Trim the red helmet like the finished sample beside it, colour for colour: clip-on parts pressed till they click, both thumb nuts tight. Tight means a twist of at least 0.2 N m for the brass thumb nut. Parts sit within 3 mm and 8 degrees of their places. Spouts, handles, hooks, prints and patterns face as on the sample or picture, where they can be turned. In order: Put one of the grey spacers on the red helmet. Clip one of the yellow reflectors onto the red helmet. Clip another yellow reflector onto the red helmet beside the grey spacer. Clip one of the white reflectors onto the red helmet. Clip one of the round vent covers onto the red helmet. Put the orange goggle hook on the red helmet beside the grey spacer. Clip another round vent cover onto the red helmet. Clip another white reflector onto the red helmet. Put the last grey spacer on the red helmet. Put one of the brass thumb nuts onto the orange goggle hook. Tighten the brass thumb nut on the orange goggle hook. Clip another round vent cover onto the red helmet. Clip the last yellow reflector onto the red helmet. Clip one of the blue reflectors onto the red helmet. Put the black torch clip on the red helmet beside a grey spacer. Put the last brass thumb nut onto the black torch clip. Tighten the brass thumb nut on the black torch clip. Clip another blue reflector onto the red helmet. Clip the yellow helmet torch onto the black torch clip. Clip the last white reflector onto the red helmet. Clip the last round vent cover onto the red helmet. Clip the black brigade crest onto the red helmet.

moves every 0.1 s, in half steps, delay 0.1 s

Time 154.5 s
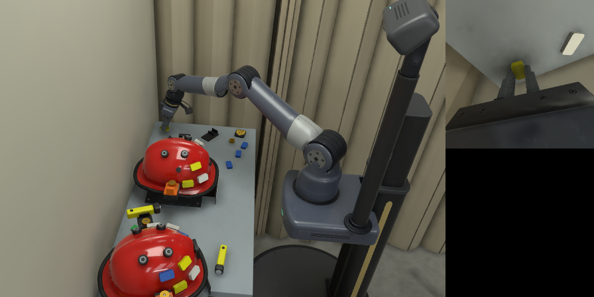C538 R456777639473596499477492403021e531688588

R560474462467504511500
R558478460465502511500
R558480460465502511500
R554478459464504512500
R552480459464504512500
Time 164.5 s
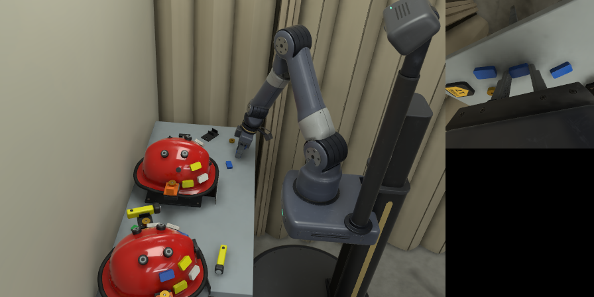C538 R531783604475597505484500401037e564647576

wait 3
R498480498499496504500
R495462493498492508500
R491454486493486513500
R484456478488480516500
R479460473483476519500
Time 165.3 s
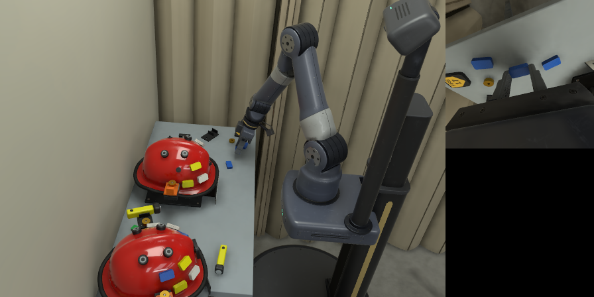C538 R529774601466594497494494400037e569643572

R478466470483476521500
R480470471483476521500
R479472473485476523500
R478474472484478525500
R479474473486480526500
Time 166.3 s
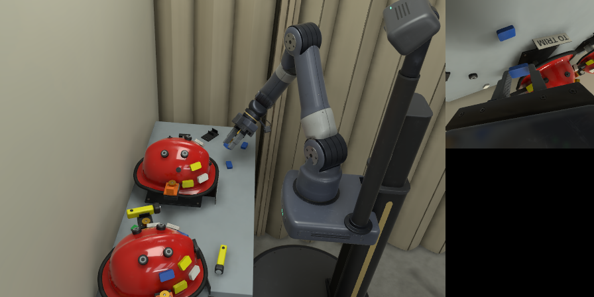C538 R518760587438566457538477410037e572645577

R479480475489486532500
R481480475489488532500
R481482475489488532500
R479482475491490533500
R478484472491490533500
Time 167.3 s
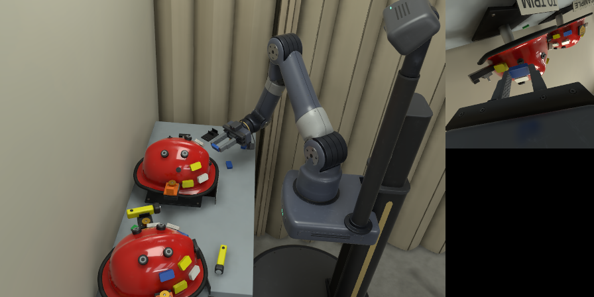C538 R506751573425513435565494424037e561661593

R486498482496496520500
R492498492497498512500
R498500498
hold
hold
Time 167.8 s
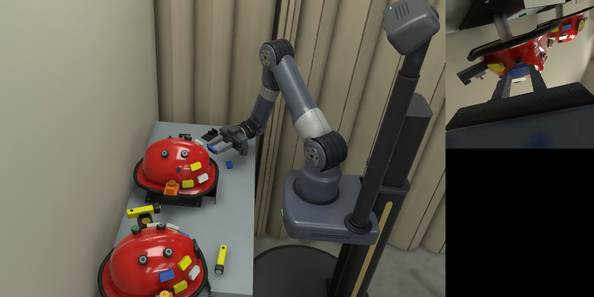C538 R504751570426501433567500426037e556668595

R490502490
R482504481
R484504482
R490504490
R492504490
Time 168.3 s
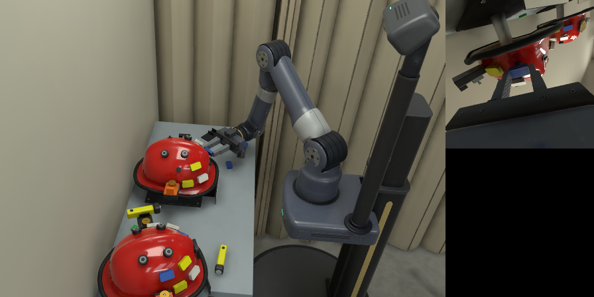C538 R500752567426501433567500426037e552668594

R492504490
hold
R497500495502500500500
R499500496
hold
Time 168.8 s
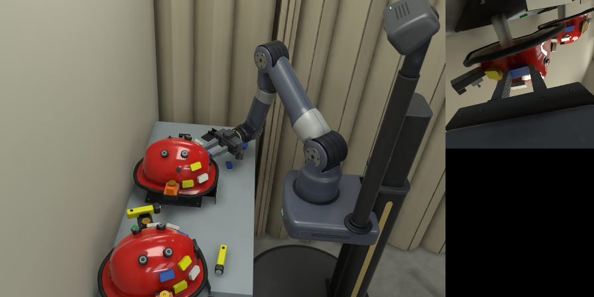C538 R499753566425501434566501425037e551669593

hold
R495502493
R489504487
R483504484500500498500
R480506479
hold
R484506482
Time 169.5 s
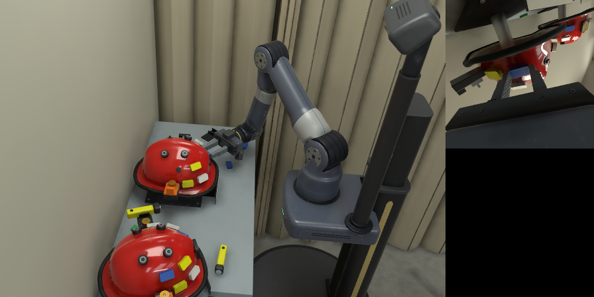C538 R499753566425501434566501425037e550669593

R492504490
R499502496
R504500499
R506498501
R506498501
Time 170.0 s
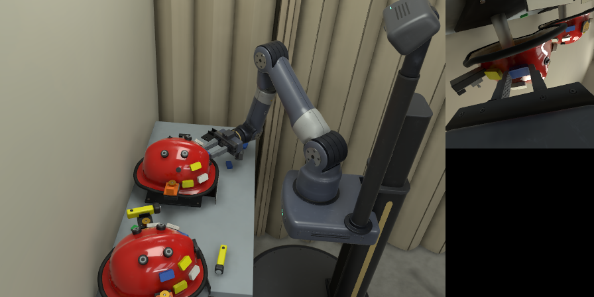C538 R499753566425501434566501425037e551669593

hold
hold
R504498499500500500510
R502498498500500500506
hold
hold
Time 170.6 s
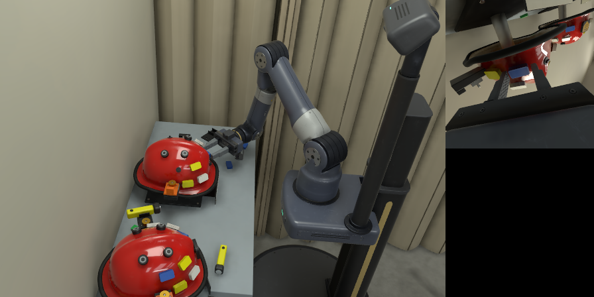C538 R499753566425501434566501425043e551669593

hold
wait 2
R511498513503500497500
R522496528508500494500
R521498542513498487500
R511506550519498480515
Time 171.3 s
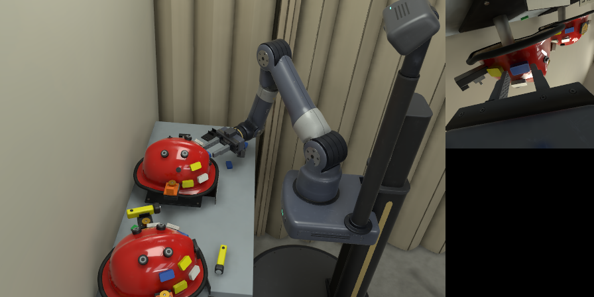C538 R501752569425505434566501425043e554667594

R504512554524498477500
R503514552526496475500
R501514551526496475500
R499514549526498475500
R497514549526498475500
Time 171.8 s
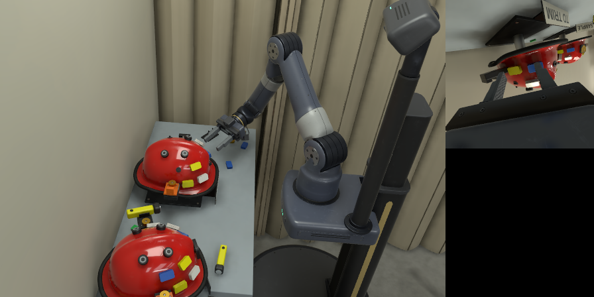C538 R503755583431534436569503427058e561659590

R498514547526498475500
R500516547526498475500
R500514547526498475500
R500514547524498475500
R498514545524498475500
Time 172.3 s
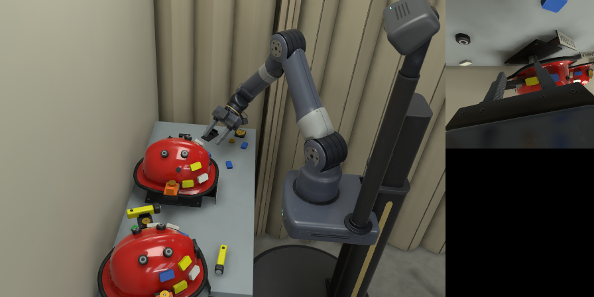C538 R502760596444563447571504430058e562654585

R498514547526498475500
R500512545526498475500
R500512547526498475500
R499514549526498475500
R499514549526496475500
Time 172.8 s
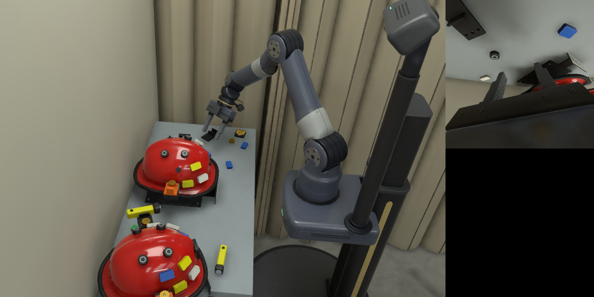C538 R502764610465587466573503432058e558654582

R499514549524496475500
R497514551524498475500
R498516553526498475500
R499516551526498477500
R499518551523498479500
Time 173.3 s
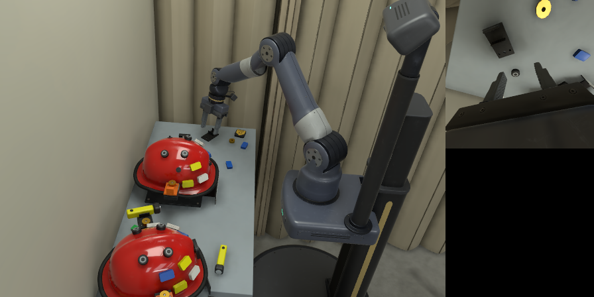C538 R501768623485598484575501434058e553657582

R497518540519498482500
R500518529515498487500
R501510513
R502502502503500497500
hold
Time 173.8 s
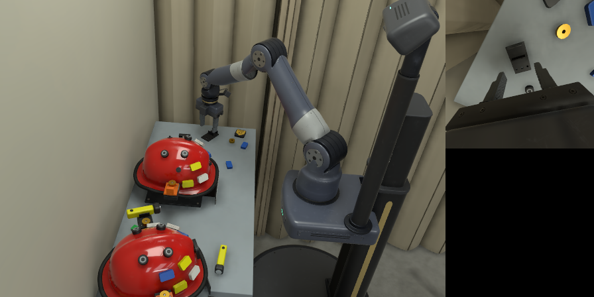C538 R501772633499600500576500436058e547663584

R500498498
R500502498
R502518498
R504534499
R504538499
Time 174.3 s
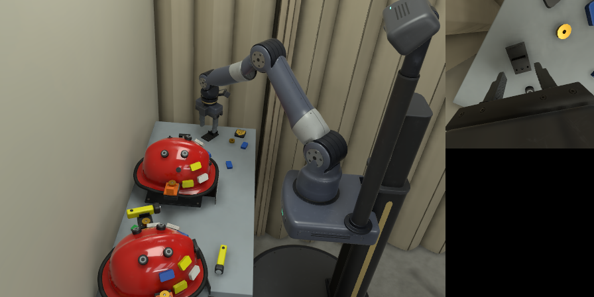C538 R501774633501600500576499436058e547664584

R502534498502500502500
R502528498
R502520498500500500460
R502512498500500500460
R502506498500500500460
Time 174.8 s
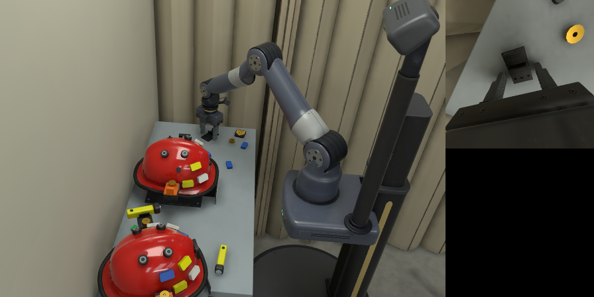C538 R501783632500600500576500436051e544668587

R502500498500500500460
R502500498500500500490
R500500500500500500490
R500500500500500500490
hold
hold
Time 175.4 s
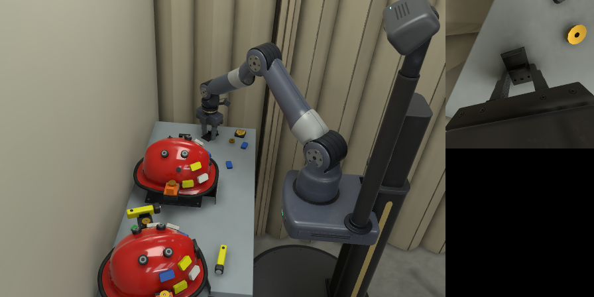C538 R501783633500600500576500436041e544668587

hold
R499480496500498500500
R496456489500496500500
R488438473500488500500
R481432457500482500500
R473428447500478500500
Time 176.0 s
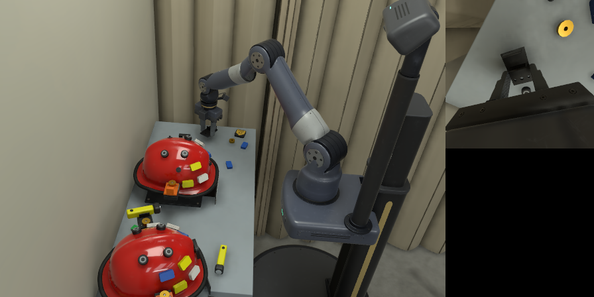C538 R499774629500600500580500440041e546663583

R469428440500476500500
R467432435500474500500
R466432433500472500500
R464434432498472500500
R464438432498472500500
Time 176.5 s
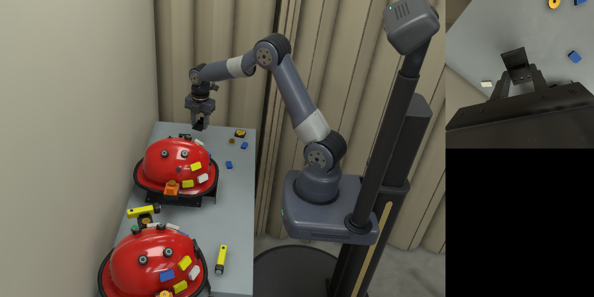C538 R490755612500600501592500461041e548653570

R464442430500472500500
R463444428500474500500
R465454429500476502500
R466468433500480502500
R475492447498484500500
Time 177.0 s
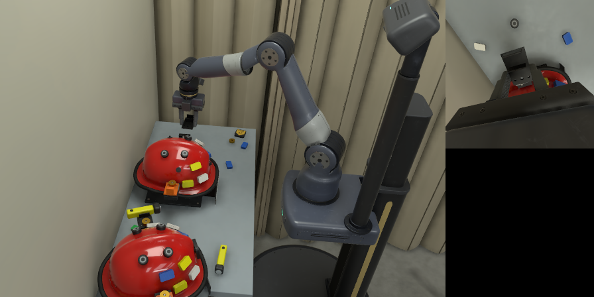C538 R479741591500600501599500486041e548647556

R485514468498488500500
R493516486
hold
hold
R502498500
hold
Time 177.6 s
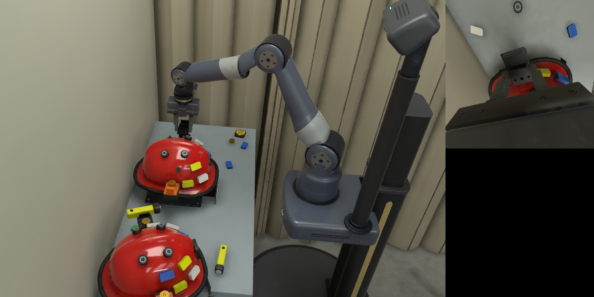C538 R477743587500600500600500491041e547648555

hold
R503506503
R503514505502500500500
R503516503
R502514500
R502514500
R502514500
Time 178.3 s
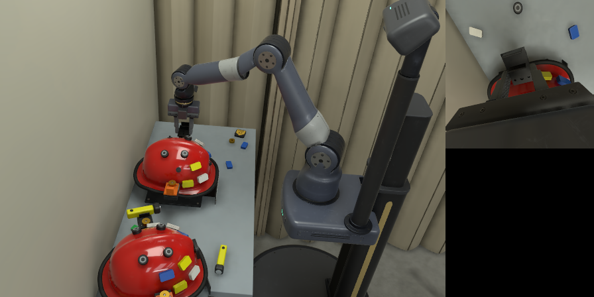C538 R477746587500600501600500491041e545649556

hold
hold
hold
hold
R502508500
R502516500
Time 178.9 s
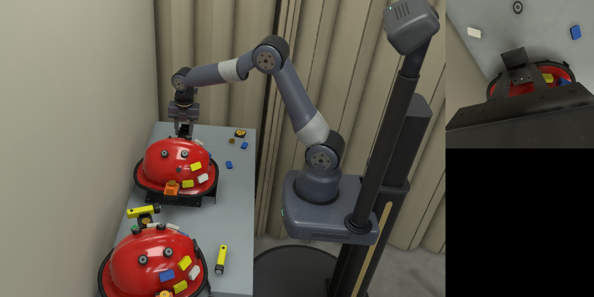C538 R477748587500600501600500491041e545649556

R502516500
R500510498
R502506498
hold
R502500500500502500500
hold
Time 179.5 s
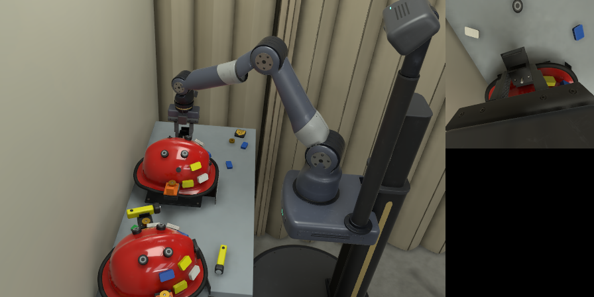C538 R477751587500600500600500491041e544650557

hold
R502498500500500500510
hold
hold
hold
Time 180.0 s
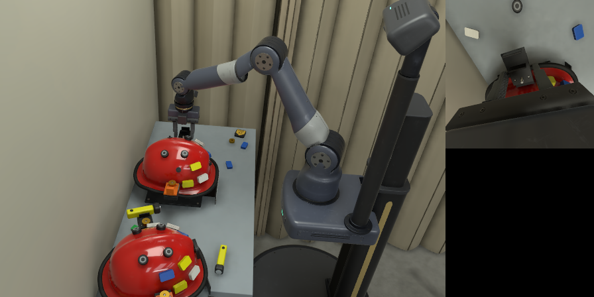C538 R477751587500600500600500491051e544650557

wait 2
R505476503
R514454509
R537446527
R562456545500500500490
R577472558
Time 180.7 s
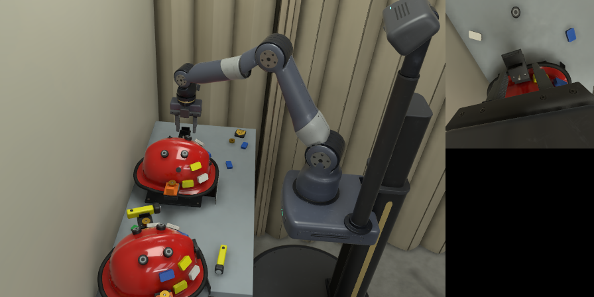C538 R481744590500600501600500491051e548647556

R584490564
R584512564
R582526562
R577542558
R574552556
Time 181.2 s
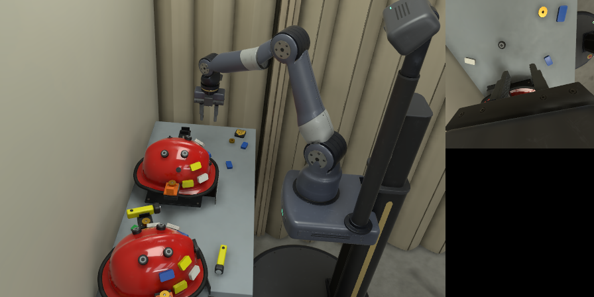C538 R502743607500600500600500491041e560642561

R568562552
R565568548
R556572541
R549572536
R537562527
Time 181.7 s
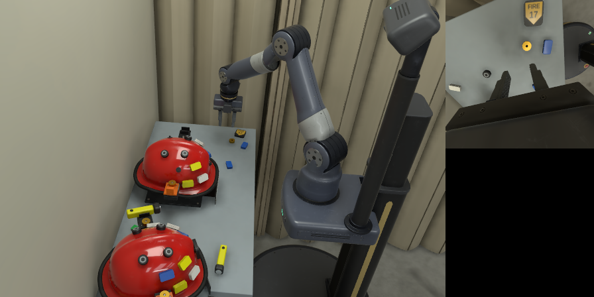C538 R520761620500600500600500491041e562646572

R525546518
R513526507
R504508501500498500500
hold
hold
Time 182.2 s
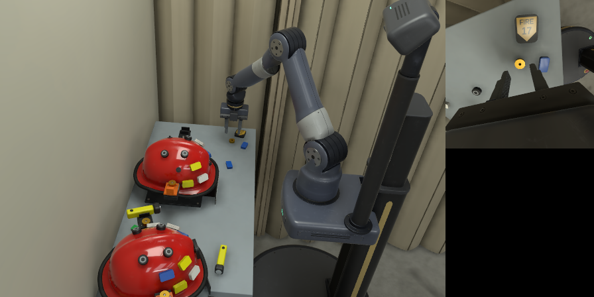C538 R526771624500600500600500491041e561650579

R500518498
R500536498
R500542498
R500536500
R502528498
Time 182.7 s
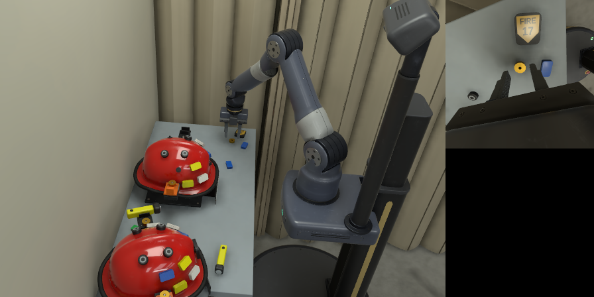C538 R526777624500600500600500492041e558654582

R502518498502500500460
R500510498
R500506500
R500502500
hold
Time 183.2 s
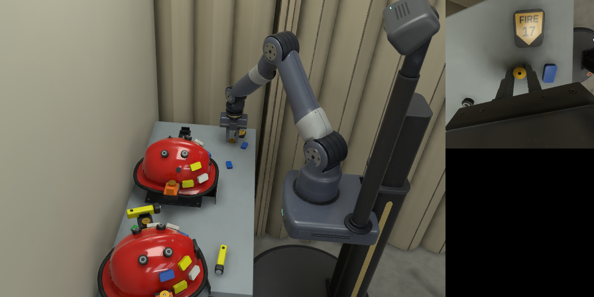C538 R526782624500600500600500492025e557656584

hold
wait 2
R498478498
R495454495500496500500
R483434484500492500500
R469426473500488500500
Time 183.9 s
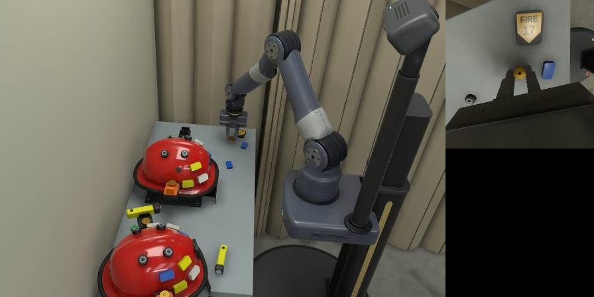C538 R525776624500600500600500494024e559652579

R455424461500484500500
R449428456498482500500
R444432450498480500500
R442436450500480500500
R438440447500480500500
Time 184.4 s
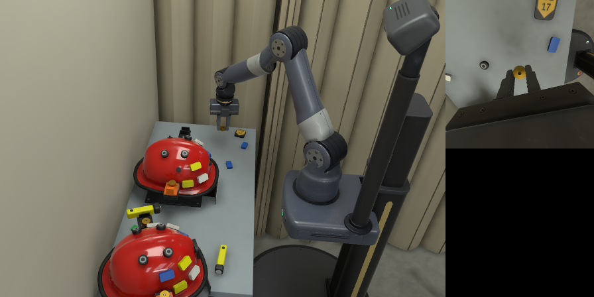C538 R512757612500600500600500510024e559644566

R436444447498480500500
R435448444498480502500
R433450442500480502500
R433454442500480500500
R429458441500480500500
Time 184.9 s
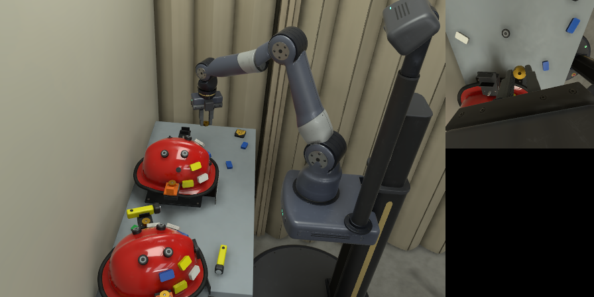C538 R496744599500600500597500526024e557643558

R431470441500482500500
R437482445500484502500
R454502459498488502500
R471520475498492500500
R488518489
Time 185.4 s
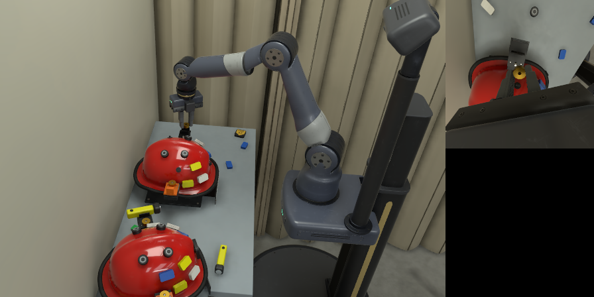C538 R479737584500600500591500541024e550645553

hold
R502498500
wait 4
R502498500
hold
hold
R503508503
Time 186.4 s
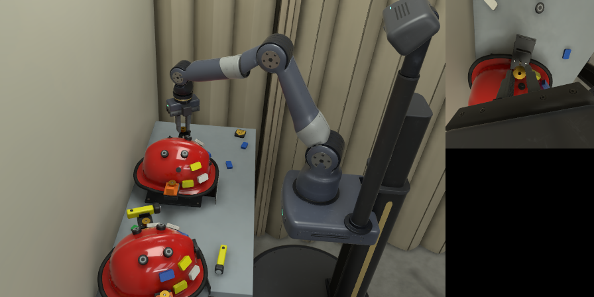C538 R477740583501600500591500542024e548646553

R503516503502500502500
R503518503
R503516503
R502514502
R502512500
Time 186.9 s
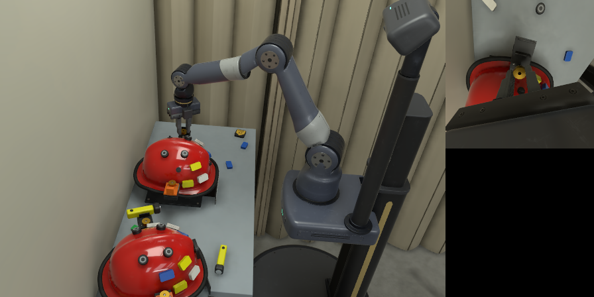C538 R477744584500600501591500542024e547647554

R502512498
R502514498
R502514498
R502512500
R502506500
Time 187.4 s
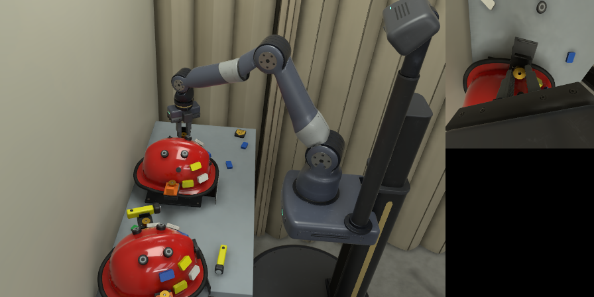C538 R477748584499600500591500542024e545648554

hold
hold
R502500500500544500500
R502500500500588500500
R502500500500604500500
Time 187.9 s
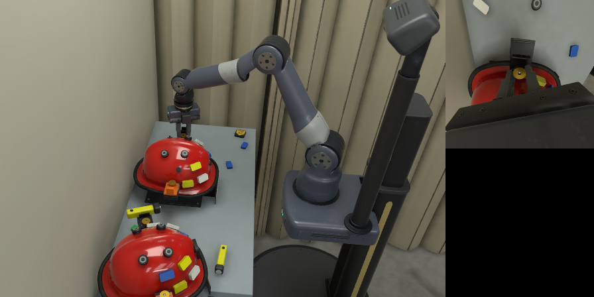C538 R477748584500600501598500521024e545648554

R502500500500606500500
R502500502500608500500
R502500502500606500500
R502500502500608502500
R502500502498606502500
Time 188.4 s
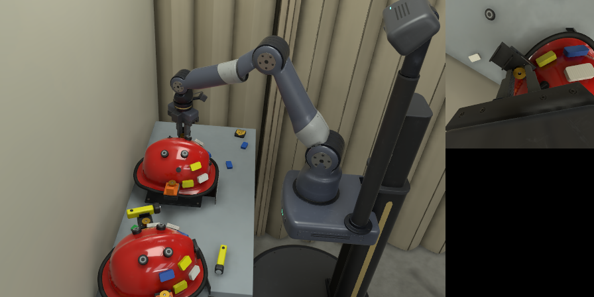C538 R477748584501600501571501430024e545648554

R502500500498608500500
R504500501500606500500
R504500501500608500500
R504500501498608500500
R504500501498608500500
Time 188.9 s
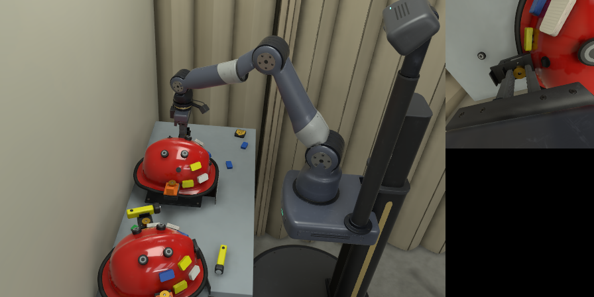C538 R477748584501600501480501402024e545649554

R504500501498606500500
R504500501498608502500
R504500501498608502500
R504500501498608500500
R504500501498608500500
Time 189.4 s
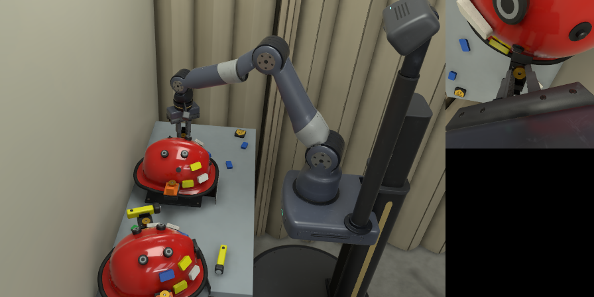C538 R477748584501600500407501463024e545649555

R504500501500608502500
R502500500500606500500
R502500500498606500500
R502500500500606502500
R502500500500610500500
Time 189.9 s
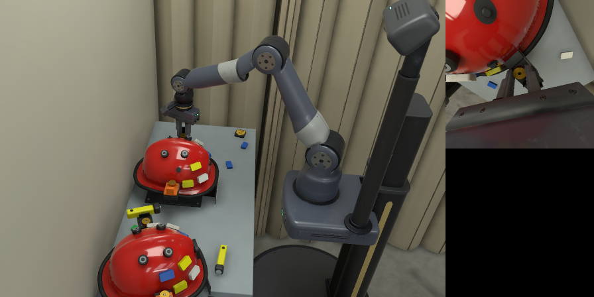C538 R477748584500600499419500559024e545649555

R502500500498608500500
R502500500500606502500
R502500500500600500500
R502500500498576500500
R502500500500546500510
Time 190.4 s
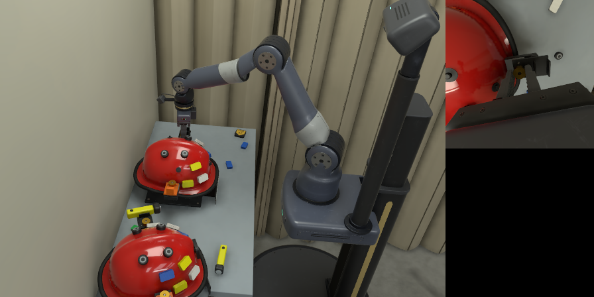C538 R477748584499600500501500600024e545648555

R502500500500522500504
hold
hold
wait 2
R502498500500456500500
R502496500500410500500
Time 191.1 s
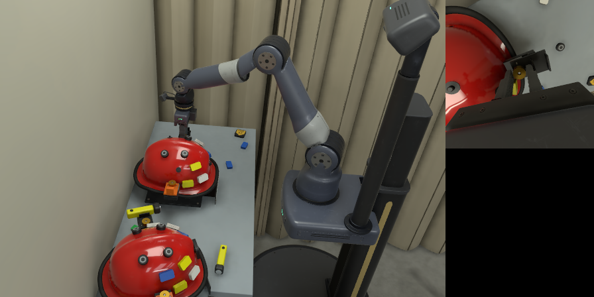C538 R477749584499600500516500599028e545648555

R500496500500392500500
R500498500500390500500
R502500500500392500500
R502500500502390500500
R502500498502392500500
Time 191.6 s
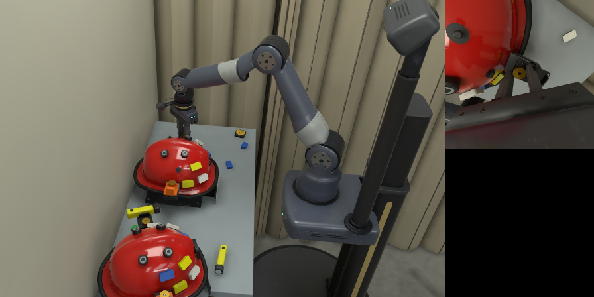C538 R477748584500600499430501572028e545649555

R502498498500392500500
R502498500500392500500
R502498500500392500500
R502500500500392500500
R502500500500392500500
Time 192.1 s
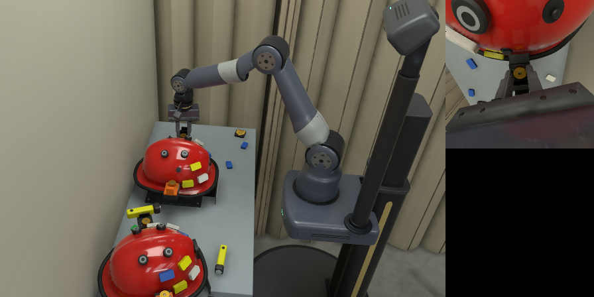C538 R477748584500600499405500469028e545649555

R502500500502390500500
R502498500502390500500
R502498498500392500500
R502498500500392500500
R502498500502390500500
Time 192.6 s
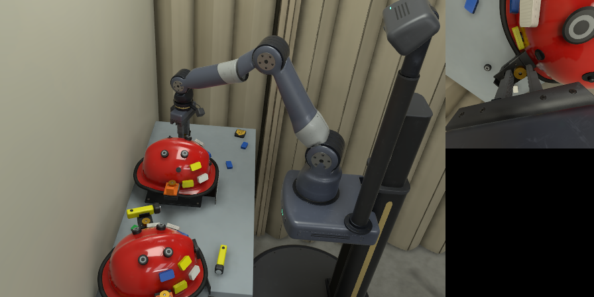C538 R477748584501600500466500406028e545649555

R502498500502390500500
R502500500500392500500
R502500500500392500500
R500498500502392500500
R500498500502392500500
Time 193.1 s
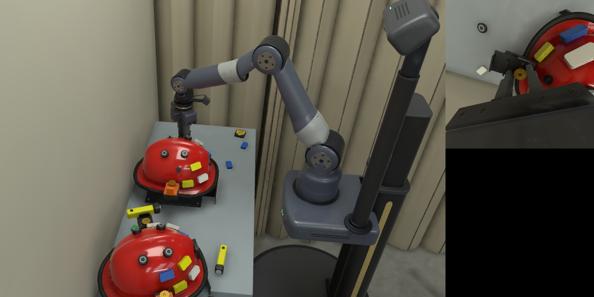C538 R477748584500600501570500428028e545648554

R502498500502392500500
R502498500500392500500
R502498498500392500500
R500500500502392500500
R500500500502390500500
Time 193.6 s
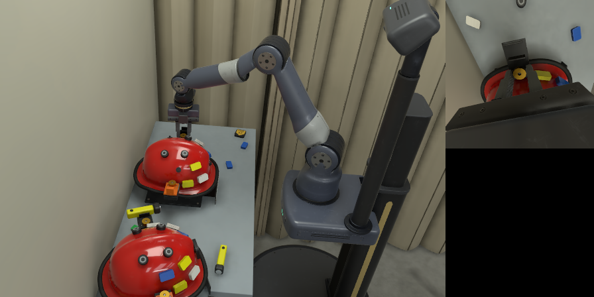C538 R477748584500600501598500521028e545648554

R502498500500396500500
R502498498500424500500
R502498500500454500500
R502498500500478500500
hold
